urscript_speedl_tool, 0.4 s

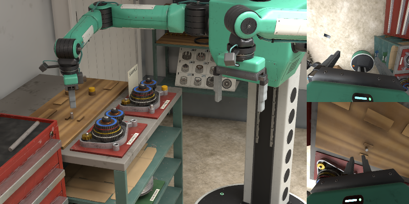R -318 744 1708, -1 100 0, -21 0 98, 24. L 203 530 1197, 0 100 0, -81 0 58, 110. Base. Camera 836, -1 40 92, 100 3 0

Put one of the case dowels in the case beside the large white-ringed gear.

speedl(in_tool([0.016, 0.080, 0.049, 0.00, 0.00, 0.00]), a=5) # right
rq_move(199) # right
speedl(in_tool([0.000, 0.000, 0.000, 0.00, 0.00, 0.00]), a=5) # left
rq_move(0) # left
set_base([0.000, 0.000, 0.000])
